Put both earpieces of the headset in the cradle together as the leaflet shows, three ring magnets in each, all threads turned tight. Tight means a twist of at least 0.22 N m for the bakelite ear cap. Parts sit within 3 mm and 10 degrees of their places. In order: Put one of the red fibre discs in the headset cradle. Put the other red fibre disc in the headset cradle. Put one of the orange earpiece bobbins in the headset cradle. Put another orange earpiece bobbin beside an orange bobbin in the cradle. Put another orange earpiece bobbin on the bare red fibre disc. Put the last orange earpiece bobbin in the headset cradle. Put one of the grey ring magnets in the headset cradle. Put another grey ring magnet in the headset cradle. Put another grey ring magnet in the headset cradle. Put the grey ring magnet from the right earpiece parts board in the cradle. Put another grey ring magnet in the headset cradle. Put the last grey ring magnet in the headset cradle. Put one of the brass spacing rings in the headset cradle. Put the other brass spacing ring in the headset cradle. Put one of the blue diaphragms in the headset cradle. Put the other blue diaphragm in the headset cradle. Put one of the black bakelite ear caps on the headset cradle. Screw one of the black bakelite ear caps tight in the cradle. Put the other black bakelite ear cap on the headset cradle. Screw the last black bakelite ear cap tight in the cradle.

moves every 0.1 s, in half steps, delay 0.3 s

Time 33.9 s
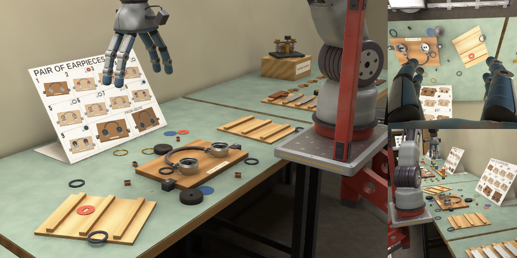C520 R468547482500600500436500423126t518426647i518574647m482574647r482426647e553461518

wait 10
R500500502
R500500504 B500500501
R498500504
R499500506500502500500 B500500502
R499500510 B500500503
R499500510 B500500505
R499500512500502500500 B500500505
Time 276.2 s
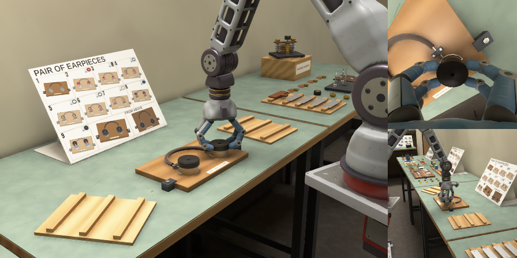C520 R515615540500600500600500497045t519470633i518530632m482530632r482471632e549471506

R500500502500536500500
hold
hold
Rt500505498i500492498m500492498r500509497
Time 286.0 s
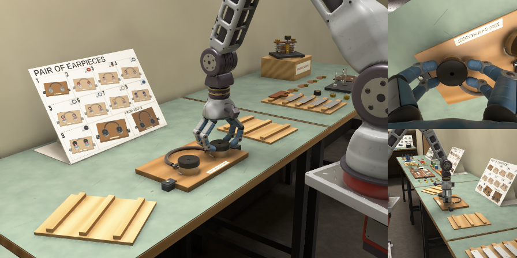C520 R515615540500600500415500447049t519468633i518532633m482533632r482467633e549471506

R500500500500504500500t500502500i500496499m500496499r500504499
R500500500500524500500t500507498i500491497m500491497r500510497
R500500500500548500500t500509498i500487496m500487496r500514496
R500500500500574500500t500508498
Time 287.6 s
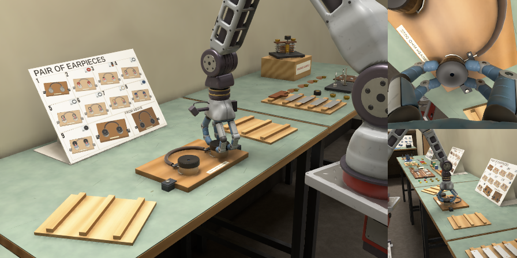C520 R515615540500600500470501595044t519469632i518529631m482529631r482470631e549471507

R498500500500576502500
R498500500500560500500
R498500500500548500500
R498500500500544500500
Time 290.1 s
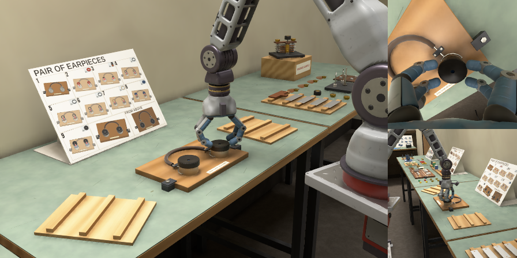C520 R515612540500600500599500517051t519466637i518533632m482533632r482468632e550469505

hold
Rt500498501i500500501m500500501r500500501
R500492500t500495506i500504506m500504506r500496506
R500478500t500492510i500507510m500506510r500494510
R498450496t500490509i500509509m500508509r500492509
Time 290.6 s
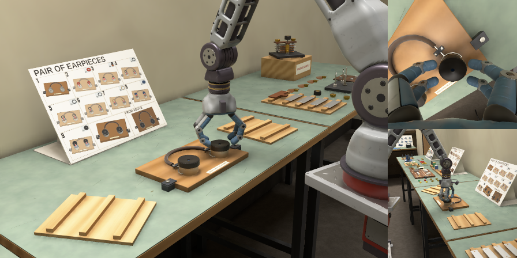C520 R515611540500600500599500517055t519465636i518536636m482536635r482464635e551469504

R495422492t500491505i500508506m500508506r500492506
R491404487t500495502
R486400483500500500500
R482406480
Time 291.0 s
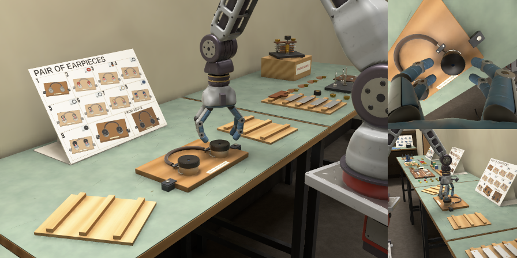C520 R514603540500600500599500517073t519456646i518545645m482544645r482456645e553466502

R482420480
R484444482
R489462487
R495480494
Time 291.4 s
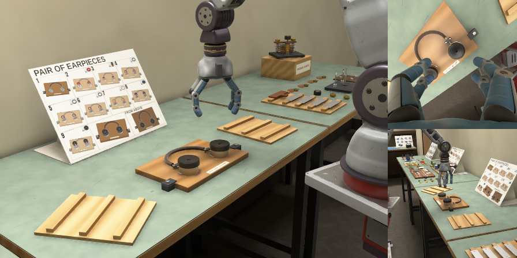C520 R511581535500600500599500517081t519452647i518548647m482548647r482452646e564456488

R498492498
hold
hold
hold
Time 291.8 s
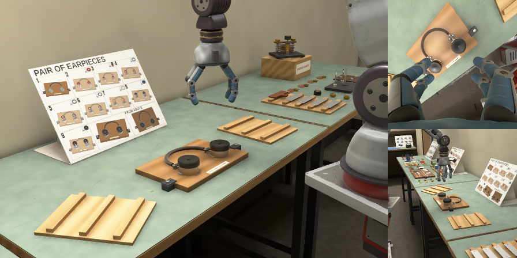C520 R509575534500600500599500517081t519452647i518548647m482548647r482452646e566455485

hold
hold
hold
hold
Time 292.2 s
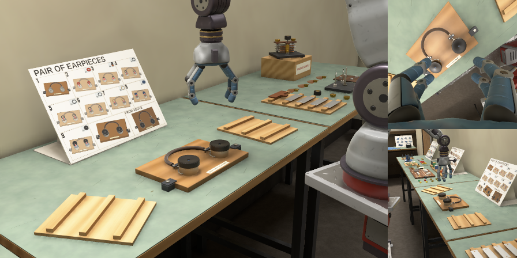C520 R509575534500600500599500517081t519452647i518548647m482548647r482452646e566455485

hold
hold
hold
hold
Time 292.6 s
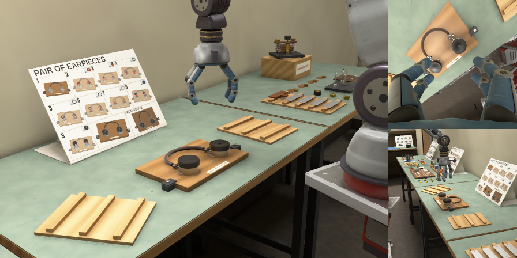C520 R509575534500600500599500517081t519452647i518548647m482548647r482452646e566455485

done
